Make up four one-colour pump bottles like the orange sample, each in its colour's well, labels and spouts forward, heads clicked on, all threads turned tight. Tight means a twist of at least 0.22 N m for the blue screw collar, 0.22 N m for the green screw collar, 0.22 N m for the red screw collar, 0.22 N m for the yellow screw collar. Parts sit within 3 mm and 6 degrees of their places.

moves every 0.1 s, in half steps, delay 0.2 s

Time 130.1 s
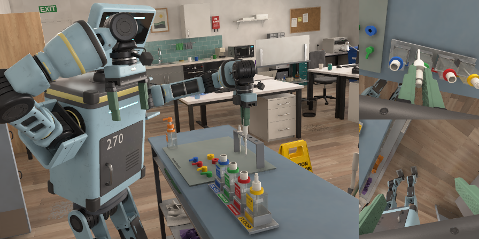C515 R462546454499600500451499413110e396523427 L555589554500600500528500404011e530555627

L474500397e501484408
L476500404
L481504422
L487504448
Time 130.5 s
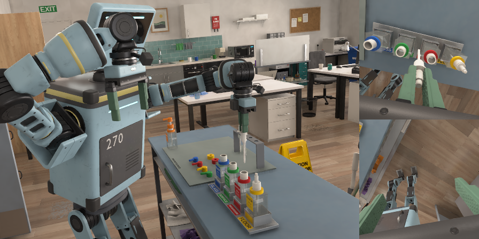C515 R462546454499600500451499413110e396523427 L549588531500600500528500404011e531550607

L493506475
L497504492
hold
hold
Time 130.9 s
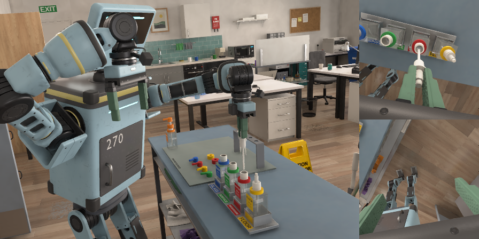C515 R461546454499600500451499413110e396523427 L546589521500600500528500404011e530550596

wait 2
L501514501
L503532500
L503560500
L501582501
